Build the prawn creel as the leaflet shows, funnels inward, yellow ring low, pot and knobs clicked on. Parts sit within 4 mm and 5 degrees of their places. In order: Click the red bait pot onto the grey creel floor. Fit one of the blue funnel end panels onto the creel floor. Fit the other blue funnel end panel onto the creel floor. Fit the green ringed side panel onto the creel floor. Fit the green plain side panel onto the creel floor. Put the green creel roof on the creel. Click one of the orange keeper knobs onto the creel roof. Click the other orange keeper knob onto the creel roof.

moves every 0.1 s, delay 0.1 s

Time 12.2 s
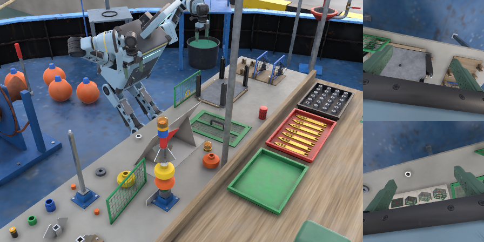C536 R432743710500600499562501578110e356700711 L542748859500600500562500578110e506702927

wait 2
R500501500 L500501500
Re500496499 Le501496501
Re499493498 Le502493502
Re499491498 Le503492502
Re499491498 Le503492502
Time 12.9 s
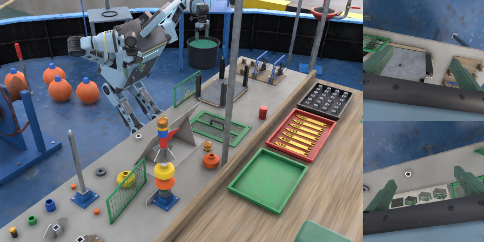C536 R432743710500600499562501578110e356698710 L542748859501600499563500578110e506700927

Re499489498 Le503490502
R500501500e499487497 L500501500e504488502
Re499486497 Le505487502
Re500485497 Le505486502
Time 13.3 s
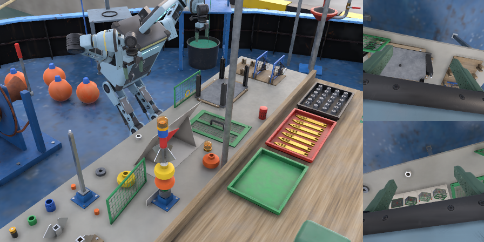C536 R432744710500600499562501578110e355693710 L542748859500600500562500578110e507696928

Re500484497 Le505486502
R499501500e500483497 Le506485502
Re501481498 Le506485502
Re502480498 Le506485501
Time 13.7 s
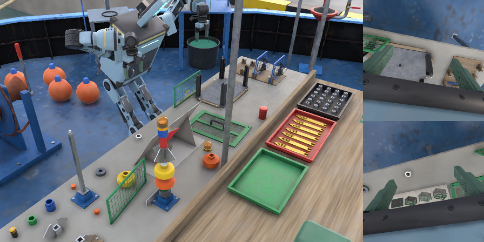C536 R432744710500600499562501578110e355686708 L542749859500600500562500578110e510690929

Re503479498 L499500499e507485501
Re503479499 Le507485501
Re503479499 Le506487501
R500500500e503482500 L500500500e505490501
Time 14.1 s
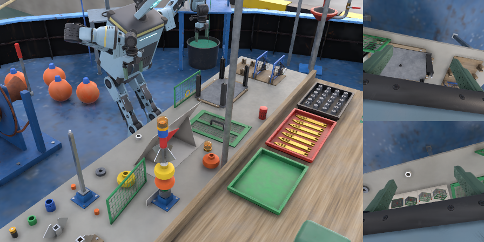C536 R432744710500600499562501578110e356677708 L542749859501600500562500578110e512683929

Re503484500 Le504491501
R500499500e502487500 L500499500e504493501
R500498499e501490500 L500498500e502494501
Re501493500 Le501496501
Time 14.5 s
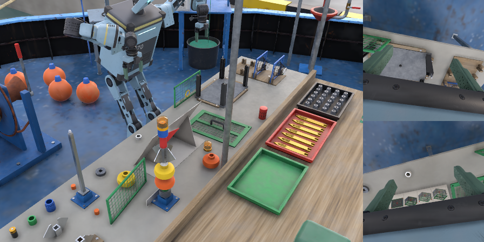C536 R432744710500600499562501578110e357670708 L542749859500600500562500578110e515679930

R500499500
hold
hold
hold
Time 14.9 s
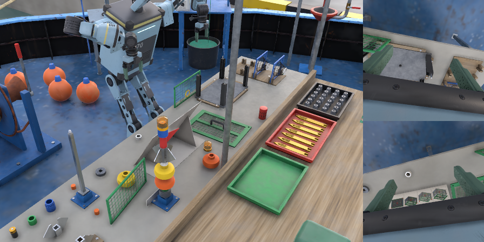C536 R432744710500600499562501578110e358668708 L542749859500600500562500578110e515678930

hold
hold
B505501497
B517503488
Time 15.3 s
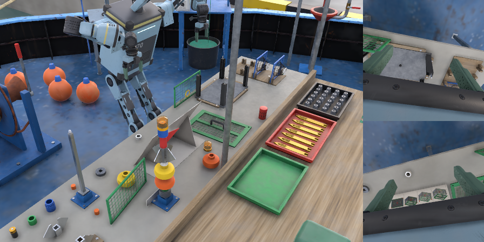C536 R432744710500600499562501578110e358668708 L542748859501600500562500578110e515678930

B533506477
B545508468
B551509464
B550508464
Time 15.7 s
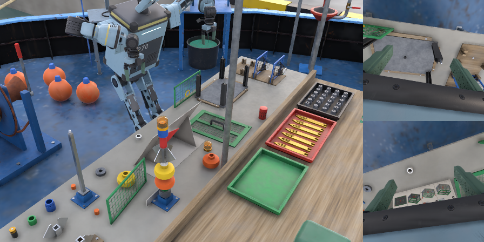C536 R436744702500600499568501573110e361669706 L557748842501600500568500573110e532678918

B542507470
B528505480
B512502491
B509503493
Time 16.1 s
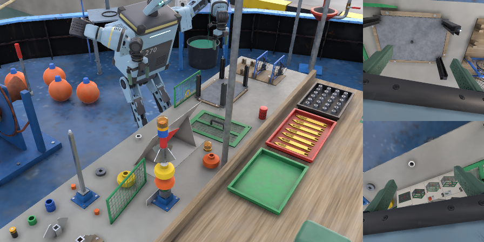C536 R441744692500600499573501568110e367668702 L573749822500600500574500568110e555678898

B520507485
B536512474
B547516466
B551517464
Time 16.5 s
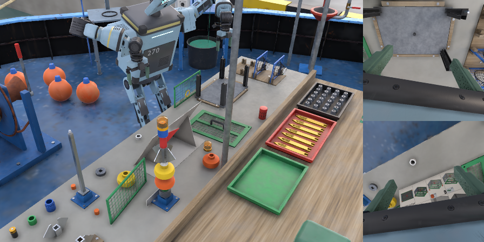C536 R442743688500600499577500564110e369668701 L581748811501600499577500564110e567678889

B547516466
B537512473
B522507484
hold
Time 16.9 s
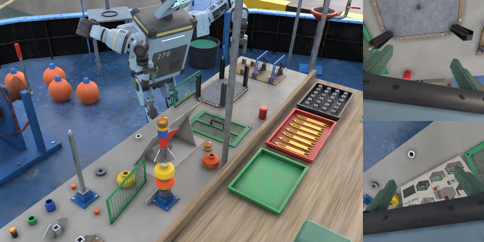C536 R449744678500600499583501556110e377668699 L599749788500600500583500556110e592678865

hold
hold
hold
hold
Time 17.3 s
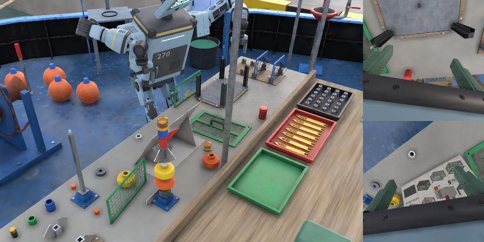C536 R448743679500600499583501556110e378668698 L598748788501600499583500556110e594678863

hold
hold
hold
hold
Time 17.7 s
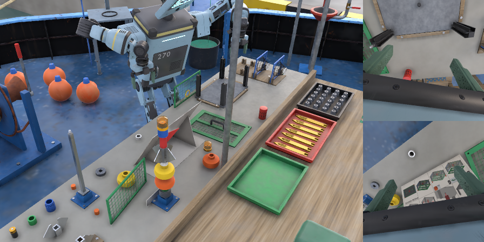C536 R449743678500600499583501556110e378668698 L598748788500600500583500556110e594678863

hold
hold
L501500500
L504501499499502500500
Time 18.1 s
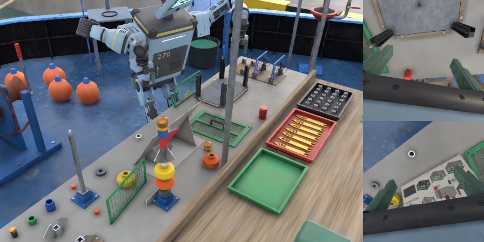C536 R449743678500600499583501556110e378668698 L599748788500600500583500556110e594678863

L507502498498504500500
L510503498496505500500e502512505
L513505497496507500500e504517506
L516506496495509500500e505521505
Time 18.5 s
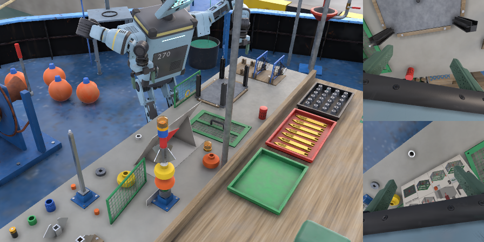C536 R449743678500600499583501556110e378668698 L602749787500600496586502551110e595681865

L518508496495510500500e505522505
L519510494494512500500e505524505
L520513493494514499500e507527501
L521516491494516499500e508530500
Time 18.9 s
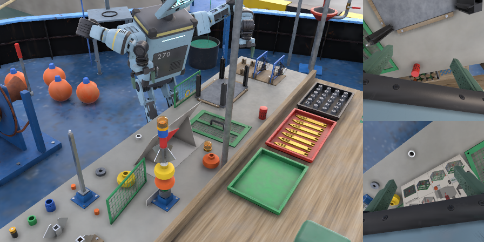C536 R449744678500600499583501556110e377668698 L610753784498599488593506535110e597691867

L522517489494518498500e508530498
L521521486494520497500e509532494
L520523483495522496500e511534490
L518524480495524495500
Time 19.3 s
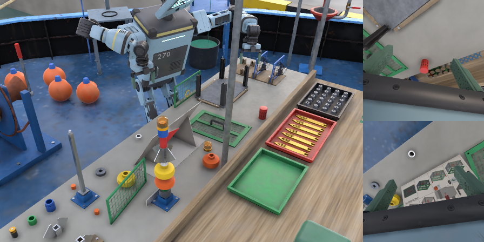C536 R449743678500600499583501556110e378669698 L619761779497598480600505507110e600704865

L516526476496525495500e511533481
L514526473497527494500e511530477
L512525469498529492500e512526470
L510524466499530491500e511523468
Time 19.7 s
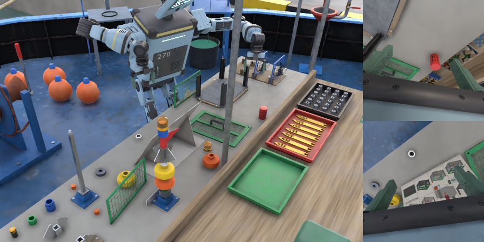C536 R449743678500600499583501556110e377668698 L625771770495597476597498474110e605718857

L509521464499531490500e510519465
L507519463500532489500e509515463
L506516462502532488500e508511461
L505513462503532488500e507507460
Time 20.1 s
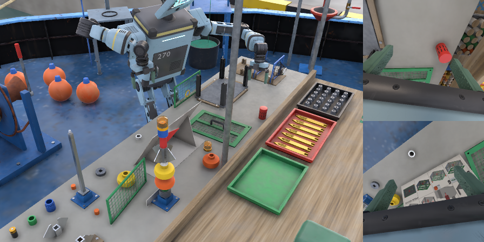C536 R449743678500600499583501556110e378668698 L629781755498597477573486434110e609727842

L506508463503532487500e506502459
L506504464504531487500e504499462
L506500466505529486500e502496463
L506498468506527486500e501494465
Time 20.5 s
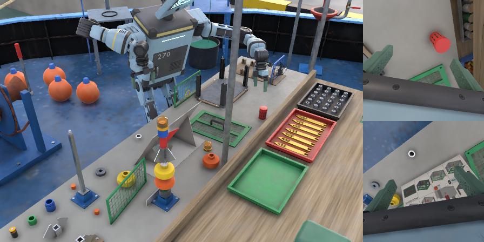C536 R449743678500600499583501556110e378668698 L631785739506598481531480407110e612728824

L506495471506525487500e500491468
L506494474506523488500e499491472
L507490477505520488500e498490475
L506492481506517489500e498491478
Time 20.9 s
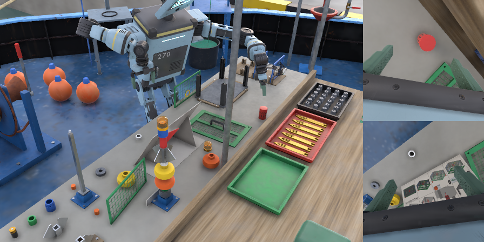C536 R449743678500600499583501556110e378668698 L634783725520597485486488402110e611725810

L506491484505514491500e498491482
L505493487504511493500e498493486
L504492490503508494500
L502496494502506496500
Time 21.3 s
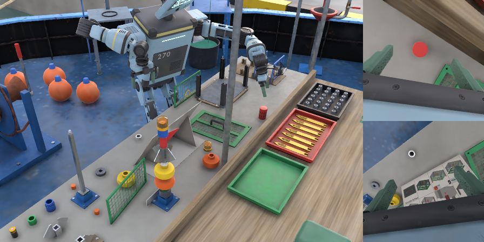C536 R449743678500600499583501556110e377668698 L636779718530595487466498406110e610721802

L501497497501503498500
hold
hold
L500513500499500500489
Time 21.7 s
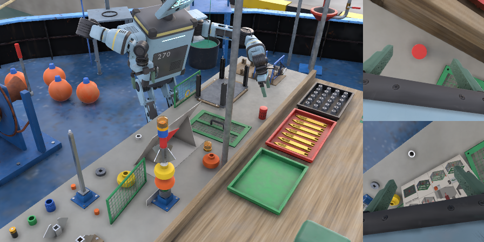C536 R449743678500600499583501556110e378668698 L636778717532594487462500407110e610720800

L500527500499500500472
L500540500
L500544499500500500483
L499539500
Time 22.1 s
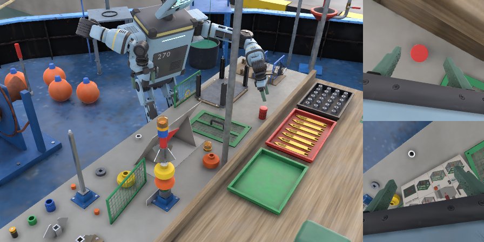C536 R449743678500600499583501556110e378668698 L636791717532594487463500407075e609725799

L499528500
L500515500
hold
hold
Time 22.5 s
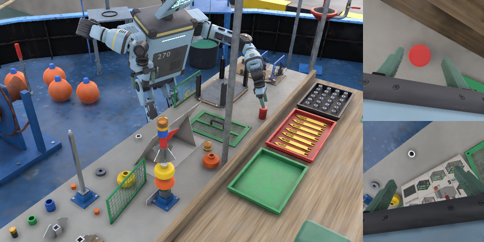C536 R449743678500600499583501556110e377668698 L636801717532594487463500407073e607731798

hold
L500510502e499500499
L501521504
L501527503
L500529501
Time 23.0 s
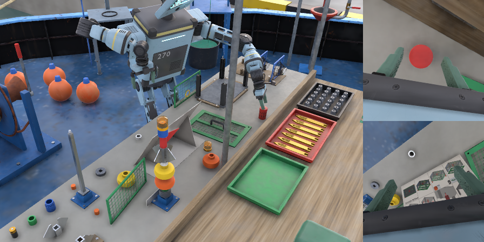C536 R449743678500600499583501556110e378668698 L636805717532594487463500407073e607732797

L500525499
L500520500
L500511500
L500504500
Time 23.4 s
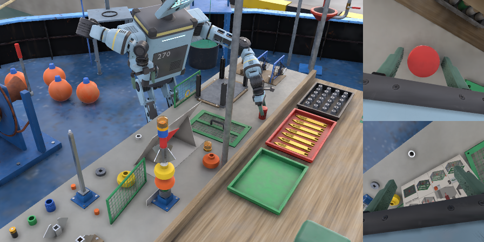C536 R449743678500600499583501556110e378668698 L637816718532594487463500407073e605737795

hold
L500500500500500500460
L500500500500500500460
L500500500500500500460
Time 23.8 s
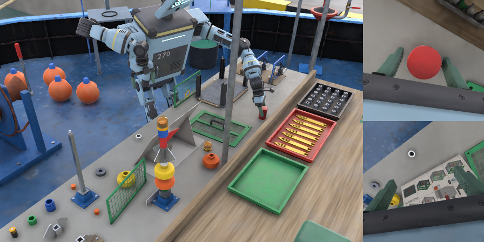C536 R449743678500600499583501556110e378668698 L637817718532594487463500407070e604738795

L500500500500500500460
L500500500500500500490
L500500500500500500490
L500500500500500500490
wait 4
L500491500
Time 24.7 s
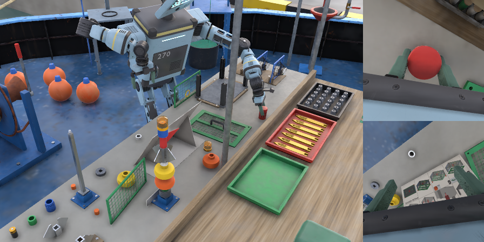C536 R449743678500600499583501556110e378668698 L637817718532594487463500407049e604738795

L500480500
L500469500
L500462500
L500457500
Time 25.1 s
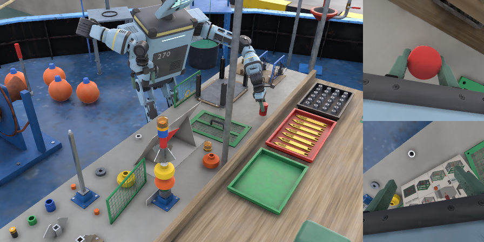C536 R449743678500600499583501556110e378668698 L637810718532594487462500407049e606734797

L500456500e507478506
L500458500
L501461501
L500470500
